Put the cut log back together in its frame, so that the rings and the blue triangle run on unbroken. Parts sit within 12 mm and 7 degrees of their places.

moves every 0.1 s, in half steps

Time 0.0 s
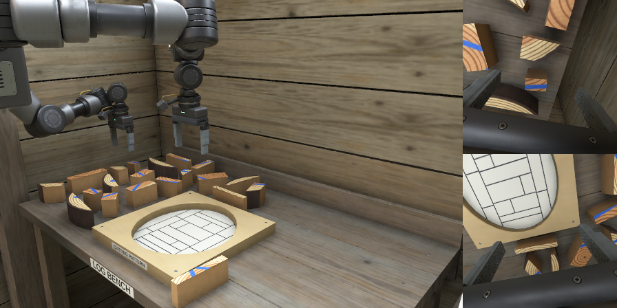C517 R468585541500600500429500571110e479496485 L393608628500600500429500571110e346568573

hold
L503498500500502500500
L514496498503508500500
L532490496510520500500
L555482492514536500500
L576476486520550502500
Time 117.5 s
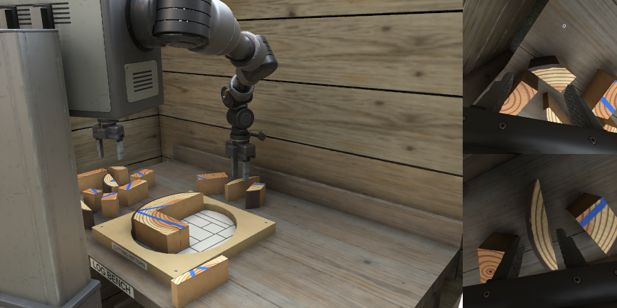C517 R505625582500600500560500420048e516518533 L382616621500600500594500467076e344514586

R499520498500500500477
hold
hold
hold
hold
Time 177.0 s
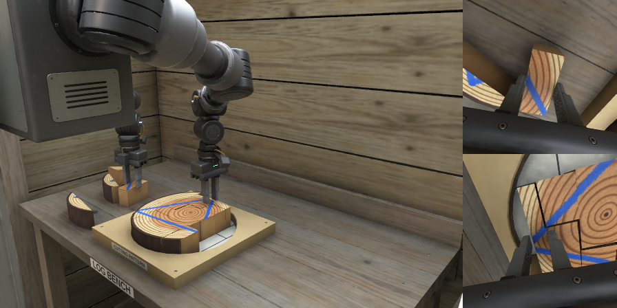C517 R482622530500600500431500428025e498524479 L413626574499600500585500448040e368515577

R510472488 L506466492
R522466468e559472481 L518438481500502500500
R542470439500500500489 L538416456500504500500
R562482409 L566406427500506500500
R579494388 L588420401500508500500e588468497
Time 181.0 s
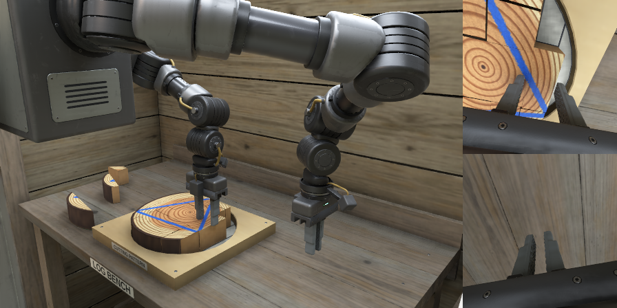C517 R542616445500600500431500428014e556511397 L481622496500600500573500431045e443523532

hold
L500490500
L496478504
L480468519500492500500
L458466540500484500511
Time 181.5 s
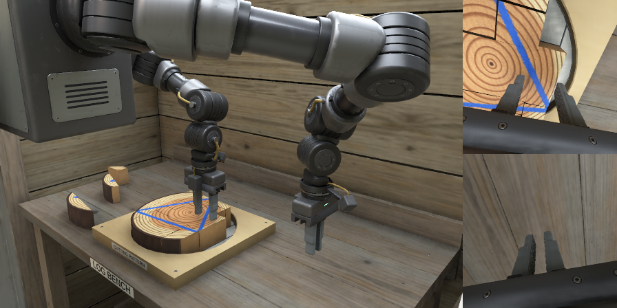C517 R542616445500600500431500428014e556511397 L479618498500600500575501433045e443521534

L430476568500472500500e444486583
L407490590500464500500e419490601
L389498607500456500500e396498608
L383500612500454500500e379498608
L385500611500454500500e372494598
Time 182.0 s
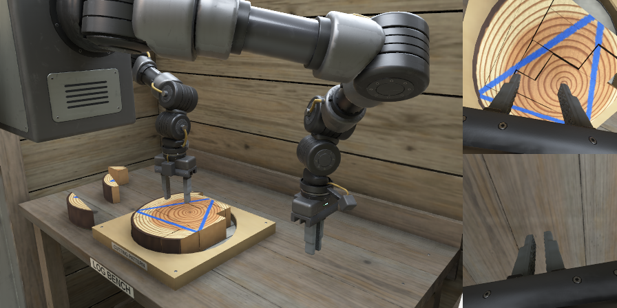C517 R542616445500600500431500428014e556511397 L459616517500600500590500457056e423519557

L383502609499454501500e366490588
L383500609499454501500
L383500609500456500500
L385500611500456500500
L385502611501454501500
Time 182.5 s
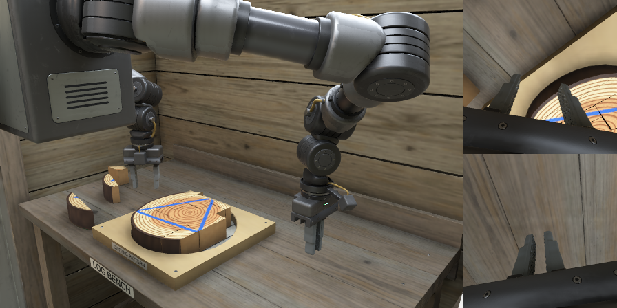C517 R542616445500600500431500428014e556511397 L429616545500600500600500496056e388517574

L383500612500454500500e352474526
L383500612500454500500
L385498611500454500500
L386500607500454500500
L396500600500460500500
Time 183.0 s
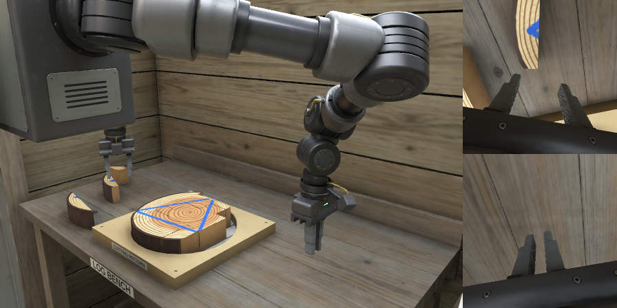C517 R542616445500600500431500428014e556511397 L404616569500600500595500530056e355511577

L409500588500464500500
L439500560501476501500
L464498534501486501500
L488498514
Le501492501
